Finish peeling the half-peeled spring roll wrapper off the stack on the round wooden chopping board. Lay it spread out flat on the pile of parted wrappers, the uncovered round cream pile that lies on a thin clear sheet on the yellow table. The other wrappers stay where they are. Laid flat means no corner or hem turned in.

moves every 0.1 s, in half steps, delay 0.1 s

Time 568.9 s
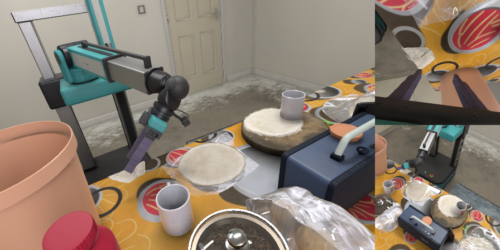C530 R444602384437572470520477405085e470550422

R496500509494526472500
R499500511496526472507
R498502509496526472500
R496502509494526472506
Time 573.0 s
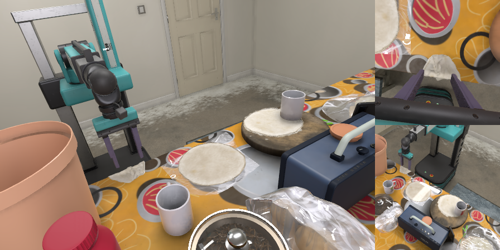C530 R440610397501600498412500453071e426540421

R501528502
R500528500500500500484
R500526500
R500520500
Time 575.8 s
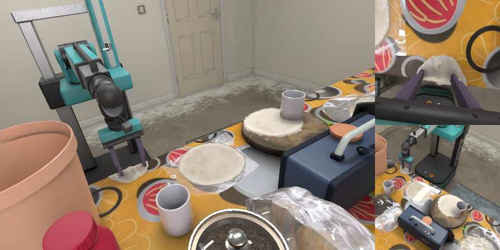C530 R440620398500600499411500454071e427548419

R509526504
R507526504502498499506
R510526506
R507526504502500499507
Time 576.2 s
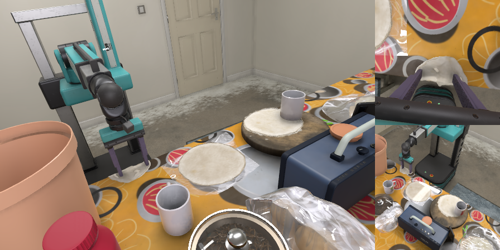C530 R441620398500600500412500453083e428548419

R509526504
R507526504502500499507
R509526504
R507526504502500499507
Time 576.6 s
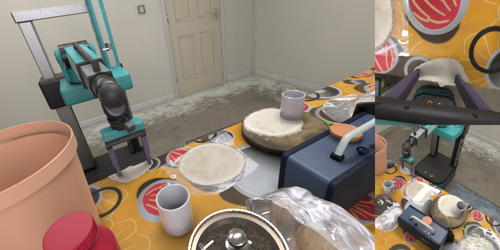C530 R442620399500600500411500454095e429548420

R510526506
R507528504502498499507
R510526506
hold
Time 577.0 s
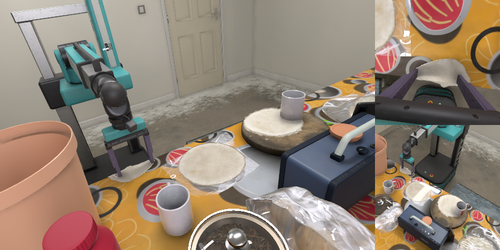C530 R443620399500600500412500453106e430548420

hold
hold
hold
hold
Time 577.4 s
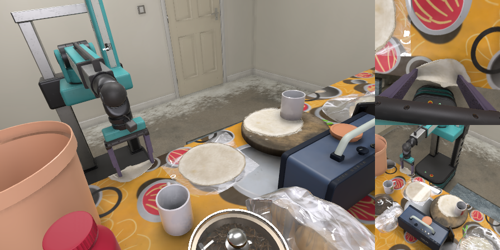C530 R443620399500600500412500453106e430548420

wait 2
R504504499500500500500
R504500501
R501486502
R496466501
R493454496
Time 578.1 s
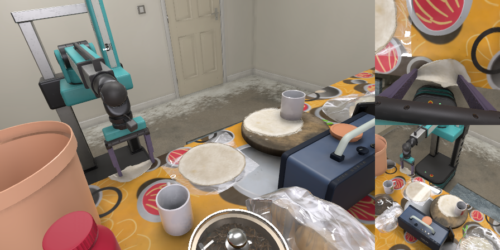C530 R443619399500600500412500453107e430547421

R492452494502500499500
R493458496
R495468497
R496482499
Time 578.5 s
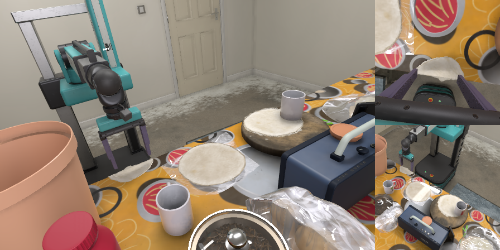C530 R442609399501600500412501453107e428539420

hold
R500500500
hold
hold
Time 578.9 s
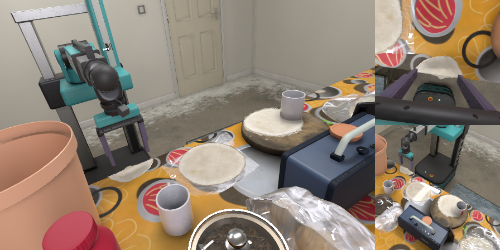C530 R441607398501600501412501453107e428537419

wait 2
R502502499
R506504500500500500494
R509506502500498500500
R509506502500496500475
R511508501500488500500
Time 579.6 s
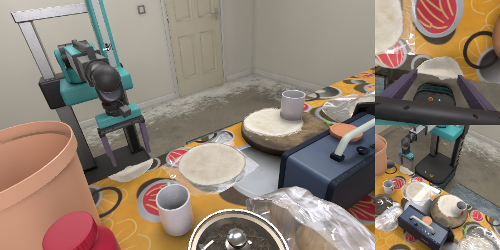C530 R443608399500600501412501453107e429538419

R513508501500482500460
R513510501500474500460
R511510501500468500460
R511512501500466500468
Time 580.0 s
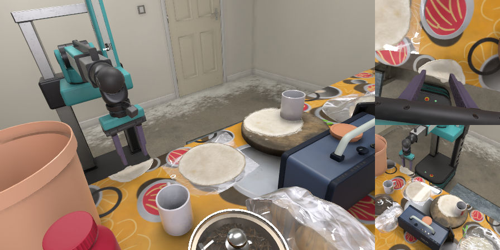C530 R445609399500600501417501445062e431539419

R513512501498464501473
R513512501498464501500
R511512501500464500495
R509514502500468500500
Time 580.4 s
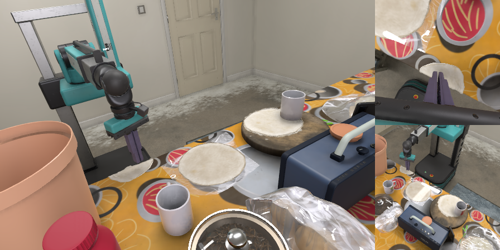C530 R447612399500600500436500424003e434541420

R509514502500472500500
R507514502500480500500
R506514500500488500500
R504516499
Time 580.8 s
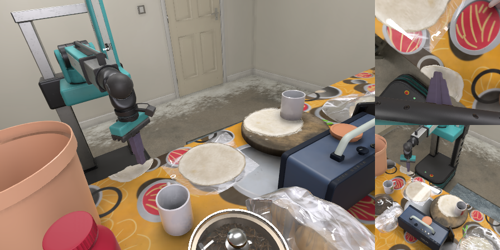C530 R449614399500600500452500412000e435544420

R502514499
R502512499
R502510499
R500510500
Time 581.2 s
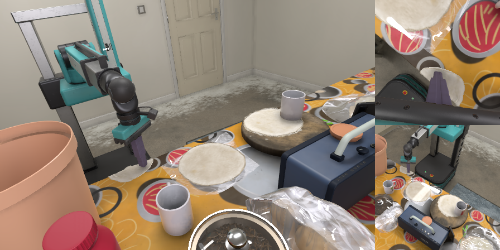C530 R450617399500600500454500411000e436546420

R500508500
R500506500
R500504500
hold
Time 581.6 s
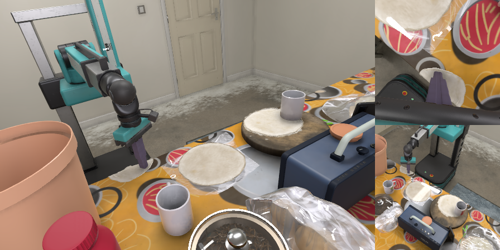C530 R450619399500600500454500411000e436548420

R500502500
hold
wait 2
R504498499
R510498497
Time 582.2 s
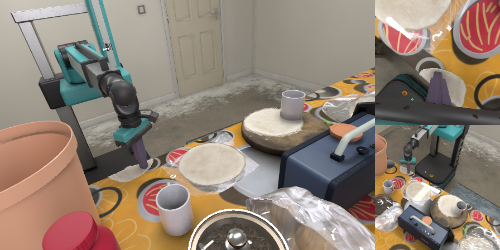C530 R450620399500600500454500411000e436548420

R512500497
R512500497
R512500497
R512500497
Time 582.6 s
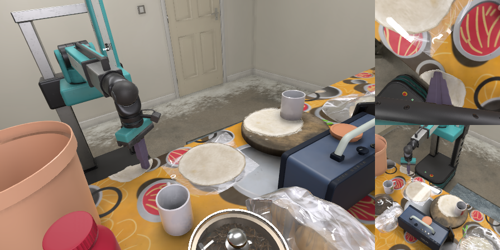C530 R452619399500600500454500411000e438548419

R511500495
R511500495
R512500497
R510500497
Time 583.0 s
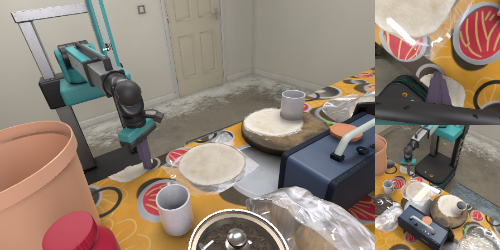C530 R454619398500600500454500411000e440548418

R510500497
R511500495
R511500495
R512500497
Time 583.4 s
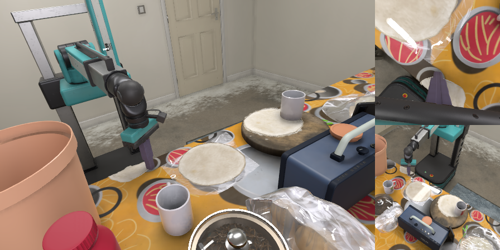C530 R456619397500600500454500411000e442548417

R510500497
R510500497
hold
hold
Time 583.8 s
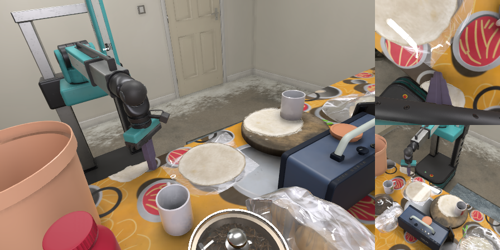C530 R458619397500600500454500411000e444548417

hold
hold
hold
R498486499
R494470500500500500536
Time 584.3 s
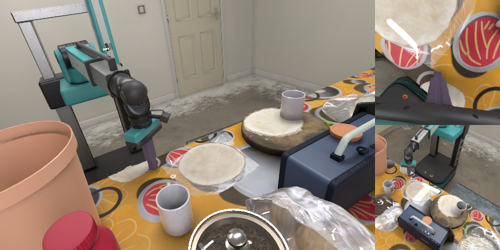C530 R459619396500600500454500411000e444548417

R484458500
R475454501500500500540
R473456499500500500540
R477464500500500500540
